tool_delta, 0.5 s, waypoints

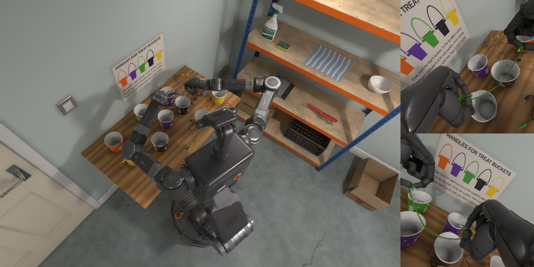R -5 1100 977, -41 91 7, -75 -37 55, 0, tips 18 36 107, 19 55 108, 7 45 63, -10 42 56, -22 42 51. L -138 1101 873, 17 98 6, 36 0 -93, 0, tips 18 -35 106, 19 -54 108, 7 -45 62, -10 -43 56, -22 -42 51. Base. Camera 2143, 6 85 52, 100 -7 0

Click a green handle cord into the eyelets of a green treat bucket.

R505498497500500499500t502514492i502486491m500500501r500499500l501500501 L498505497501500500500t501488494i503515489m500500501r501501500l501501501 B511490500
